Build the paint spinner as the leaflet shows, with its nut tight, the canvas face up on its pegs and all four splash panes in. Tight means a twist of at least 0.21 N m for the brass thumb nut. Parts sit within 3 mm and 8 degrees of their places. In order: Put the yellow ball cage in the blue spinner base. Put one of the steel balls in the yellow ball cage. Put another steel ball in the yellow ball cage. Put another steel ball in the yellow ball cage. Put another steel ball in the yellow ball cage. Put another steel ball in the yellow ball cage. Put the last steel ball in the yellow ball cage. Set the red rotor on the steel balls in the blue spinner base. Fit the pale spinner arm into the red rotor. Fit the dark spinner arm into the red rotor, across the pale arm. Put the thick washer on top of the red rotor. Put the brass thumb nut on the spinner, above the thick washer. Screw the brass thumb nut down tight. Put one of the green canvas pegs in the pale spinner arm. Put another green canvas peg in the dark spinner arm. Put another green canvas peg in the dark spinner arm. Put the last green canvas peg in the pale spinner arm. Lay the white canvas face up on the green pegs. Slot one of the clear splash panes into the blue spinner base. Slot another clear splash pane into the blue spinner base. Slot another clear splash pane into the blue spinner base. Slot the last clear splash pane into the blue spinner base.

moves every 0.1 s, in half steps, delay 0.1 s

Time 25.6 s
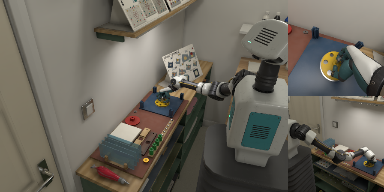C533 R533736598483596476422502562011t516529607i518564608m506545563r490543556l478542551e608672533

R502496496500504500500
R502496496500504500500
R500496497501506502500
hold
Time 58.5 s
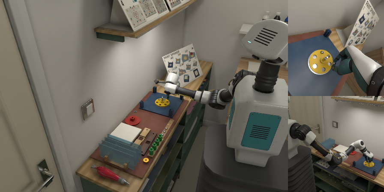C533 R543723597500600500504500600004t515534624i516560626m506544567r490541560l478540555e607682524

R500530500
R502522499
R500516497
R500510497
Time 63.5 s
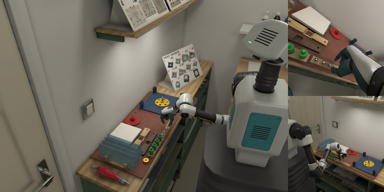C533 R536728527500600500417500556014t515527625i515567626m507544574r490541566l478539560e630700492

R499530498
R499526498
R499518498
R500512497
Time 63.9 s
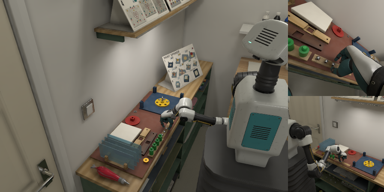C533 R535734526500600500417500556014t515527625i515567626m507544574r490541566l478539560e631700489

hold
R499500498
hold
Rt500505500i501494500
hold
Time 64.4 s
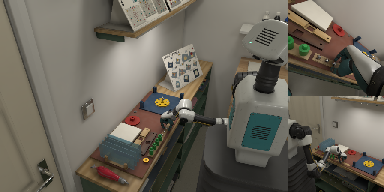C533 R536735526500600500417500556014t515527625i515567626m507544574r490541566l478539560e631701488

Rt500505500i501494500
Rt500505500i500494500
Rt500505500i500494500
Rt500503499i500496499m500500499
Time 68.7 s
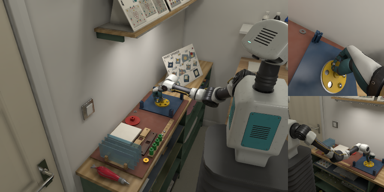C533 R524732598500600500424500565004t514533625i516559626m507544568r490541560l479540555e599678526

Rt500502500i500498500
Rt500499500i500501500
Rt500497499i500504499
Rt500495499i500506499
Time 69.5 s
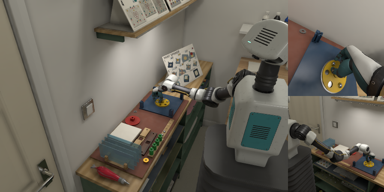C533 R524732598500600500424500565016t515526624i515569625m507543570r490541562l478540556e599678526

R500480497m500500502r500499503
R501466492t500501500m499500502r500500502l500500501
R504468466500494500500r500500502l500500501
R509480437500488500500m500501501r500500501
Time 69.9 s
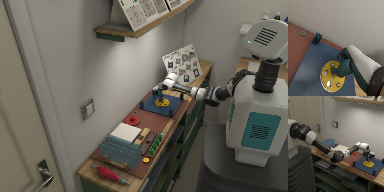C533 R524728597500600500424500565013t515527624i515567625m506543573r490540565l479539559e601678527

R511488410500484500500
R512490399500482500500
R511492392500480500500
R512492389498480501500
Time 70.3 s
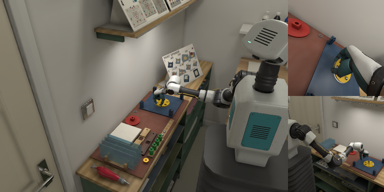C533 R526726579500600501417500555014t515527624i515567625m507544574r490540566l479539560e614681525

R510494387498478501500
R510494387499478498500
R510494387499478498500
R509494389497480500500
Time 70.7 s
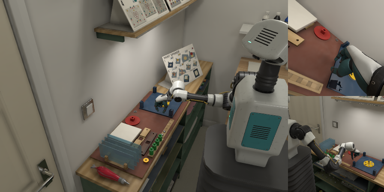C533 R528726555500600501409500542014t515527624i515567625m507544574r490540566l479539560e626683522

R509494399498482501500
R510494406500482500500
R507494415499484498500
R505496425499486498500
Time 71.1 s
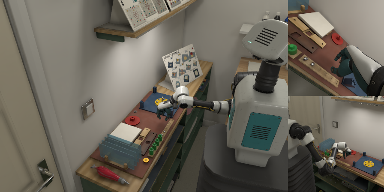C533 R531725535500600501404500530014t515527624i515567625m507544574r490540566l479539560e631689513

R503496436499488498500
R503496449500490500500
R503496462500492500500
R502498470500494500500
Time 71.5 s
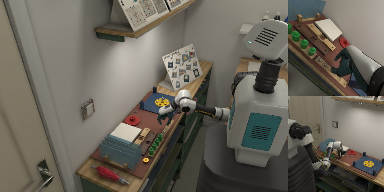C533 R532724522500600500402500522014t515527624i515567625m507544574r490540566l479539560e631695502

R499498483
hold
hold
hold
hold
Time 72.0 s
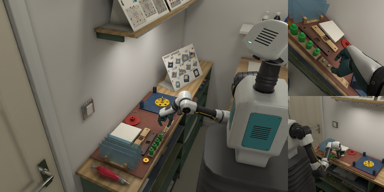C533 R532724520500600500402500520014t515527624i515567625m507544574r490540566l479539560e631697498

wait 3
R499510496
R498524494
R498532494
R496532495
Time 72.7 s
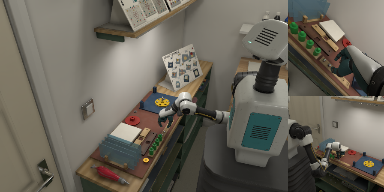C533 R532727519500600500402500520014t515527624i515567625m507544574r490540566l479539560e631698496

R498528497
R499524498
R499518498
R499514498
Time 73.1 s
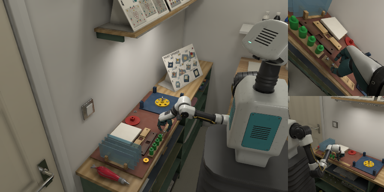C533 R532733519500600500402500520014t515527624i515567625m507544574r490540566l479539560e631699493

R499506498
hold
R500498497
Rt500504500i500496500
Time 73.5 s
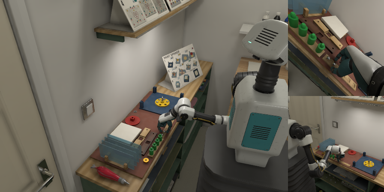C533 R532735519500600500402500520014t515527624i515567625m507544574r490540566l479539560e631700492

hold
Rt500504500i500496500
Rt499504500i500496500
Ri500496500
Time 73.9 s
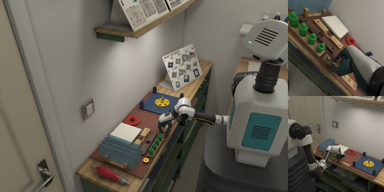C533 R532735519500600500402500520007t515531624i515563625m507544574r490540566l479539560e631700491

Rt500504500i501496500
Rt500501500i500499500
Rt501504498i501496498m500500498r500500498l500500498
Rm500500497r500500497
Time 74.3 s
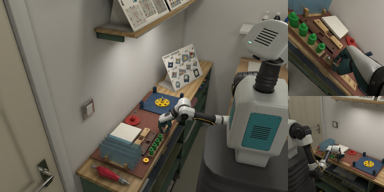C533 R532735519500600500402500520005t515533625i516561626m507544574r490540566l479539560e631700491

Rt501506499i501494499m500500497r500500497l501500497
Rm500500497r500500497
Rm500500497l500500498
Rm500500497r500501498l500501498
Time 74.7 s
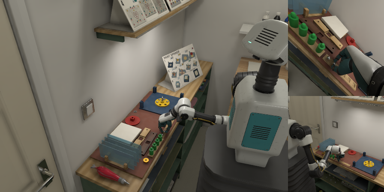C533 R532735519500600500402500520004t515534624i516560626m507544570r490540562l479539556e631700491

R499492498
R499484498
R499470498
R497456500
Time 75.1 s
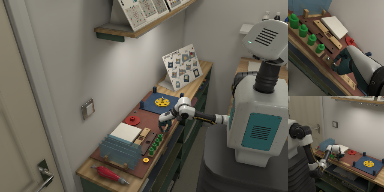C533 R532733519500600500402500520004t515534625i516560626m507544568r490541561l479540555e631699492

R499446506500498500500
R501440517502494499500
R503446539503490498500
R505462567504486499500
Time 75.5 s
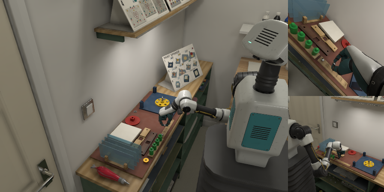C533 R532722522500600501401500517004t515534625i516560626m507544568r490541561l479540555e631696501

R508482588507480499500
R509494602507478499500
R509500605508476501500
R510500607510476500500
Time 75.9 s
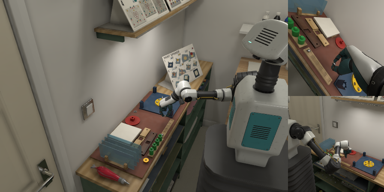C533 R534720542501600506400501503004t515534625i516560626m507544568r490541561l479540555e637674527

R509500605510478500500
R509500602510478503500
R509500595508480504500
R509500589508480501500
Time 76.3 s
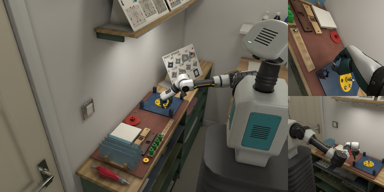C533 R536720564498599513401500486004t515534625i516560626m507544568r490541561l479540555e636657539

R508500578508482501500
R507500571507484502500
R507504563506486501500
R507512553506486501500
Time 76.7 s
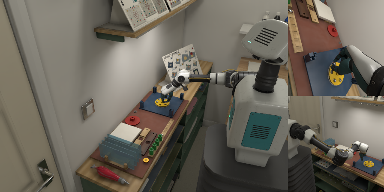C533 R538721581495598517403500474004t515534625i516560626m507544568r490541561l479540555e630657540

R505522542506490501500
R504530528504494502500
R503532513503496500500
R501530504
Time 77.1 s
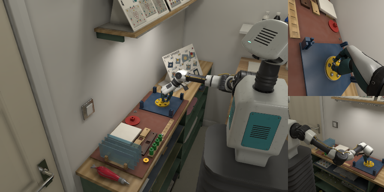C533 R539727590493598519405499468004t515534625i516560626m507544568r490541561l479540555e623663538

R500524500
R500518497
R500508497
R500502497
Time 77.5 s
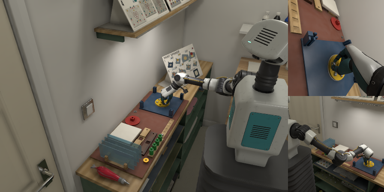C533 R538732590493598519406500467004t515534625i516560626m507544568r490541561l479540555e619667536

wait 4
R500496497
hold
Rt502506498r499501499l500500499
hold
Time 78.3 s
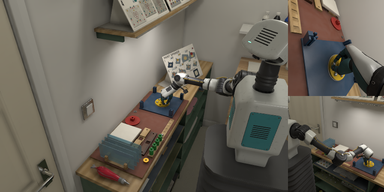C533 R538732590493598519406500467004t515533625i516560626m507544568r490541561l479540555e619668536

Rt501503499i500497499
Rt499500500i500499500r501499501l500500501
Rt499498500i500502500
Rt499496500i500504500
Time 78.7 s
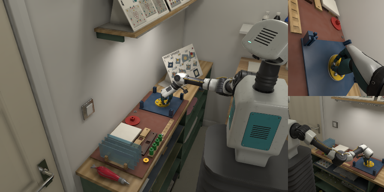C533 R538732590493598519406500467004t516533625i516560626m507544568r490541560l478540554e619668536

Rt500494500i500507500m500500501r500500501
Ri499506500m500500502r499500502l501499502
Rt500498500l501499503
Rm500500502r500499503
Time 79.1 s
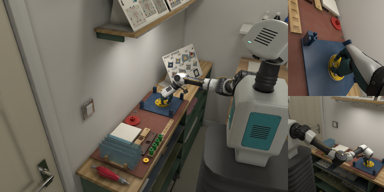C533 R538732590493598519406500467013t515527625i516566626m507544569r490541562l479540556e619668536

R500492497m500500502r500500502l500500502
R500478497m500500502r500500502l500500502
R501462494i500499500m499500502r500500502
R500446484500502500500m499500502
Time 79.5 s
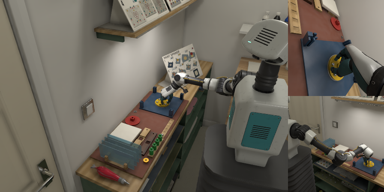C533 R538730590493598519406500467014t515527625i515568626m507544571r490540565l479539559e620667536

R497444464497506500500m500500502
R492458435496512498500m500500502
R488478410493518498500
R488492397492520499500
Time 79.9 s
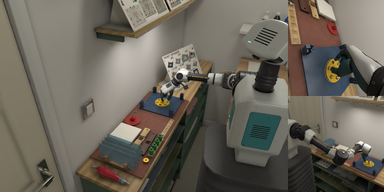C533 R538721583495598519404500472014t515527625i515567626m506544573r490540566l479539560e628659540

R486498392490520497500
R485500394490520497500
R484500396492520499500
R485500394490522500500
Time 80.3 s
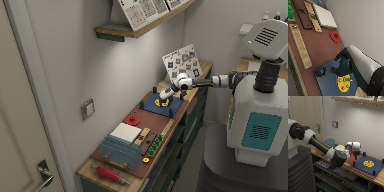C533 R535720562499599513401501486014t515527625i515567626m506544574r490540566l479539560e635659538

R485500394490522500500
R485500397492520499500
R485500400493518501500
R487500409493518501500
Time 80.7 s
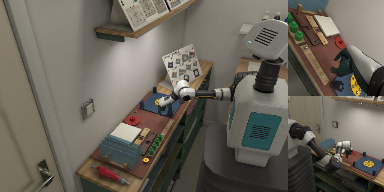C533 R533721540500600507400500501014t515527625i515567626m506544574r490540566l479539560e636677525

R487500416494516499500
R489500427494514499500
R490502436494512499500
R492502448497510500500
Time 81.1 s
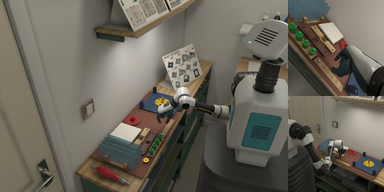C533 R530721522500600502401500513014t515527625i515567626m506544574r490540566l479539560e629695503

R493506459497508500500
R496512472
R498514484500502500500
hold
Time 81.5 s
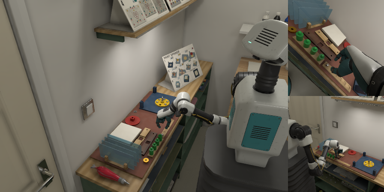C533 R529723513500600500402500519014t515527625i515567626m506544574r490540566l479539560e624702487

hold
hold
hold
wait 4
R498510497
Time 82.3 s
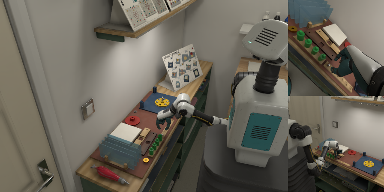C533 R529724512500600500402500519014t515527625i515567626m506544574r490540566l479539560e624702485

R495524497
R496532495
R498532497
R498530497
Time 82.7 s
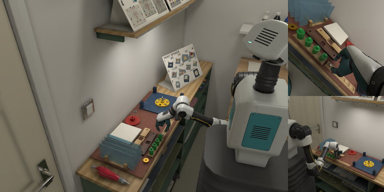C533 R529729512500600500402500519014t515527625i515567626m506544574r490540566l479539560e624703483

R499524498
R499518498
R499514498
R499506498
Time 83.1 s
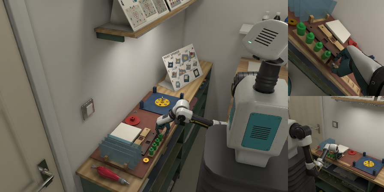C533 R528734512500600500402500519014t515527625i515567626m506544574r490540566l479539560e625703481

hold
hold
Rt500506500i500494500
hold
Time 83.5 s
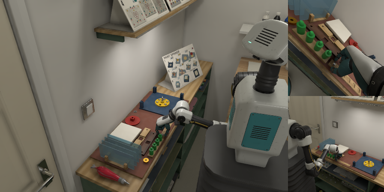C533 R528736512500600500402500519013t515527625i515567626m506544574r490540566l479539560e625703481

Rt500506500i500493500
Rt500505500i501493500
Rt500501500
Rt500505498i501494498m500500499r500500499l500500499
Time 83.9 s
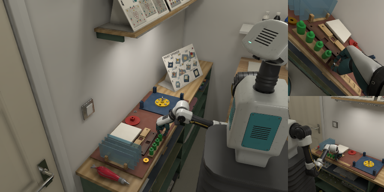C533 R528735512500600500402500519005t515532625i516560627m506544574r490540566l479539560e625703481

Rt501506497i501494497m500500497r500500497l500500497
Rt501510498i501493498
Rt501509498m500500497r500500497l501500497
Rm500500497r500500497
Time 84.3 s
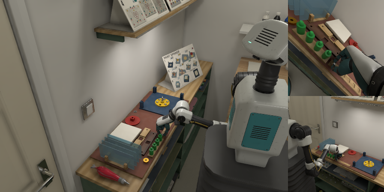C533 R528735512500600500402500519004t515533625i516559626m506544571r490540563l479539557e625703481

hold
R499496498m500500497r500501498l500501499
R499488498
R497480500
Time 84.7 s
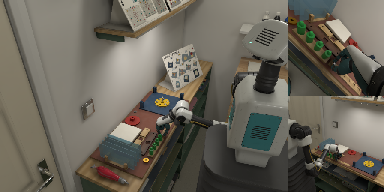C533 R529735512500600500402500519004t515533625i516559626m506544568r490541560l479540555e625703481

R499476511500498500500
R498476527500496500500
R499484547500492500500
R500492561500490500500
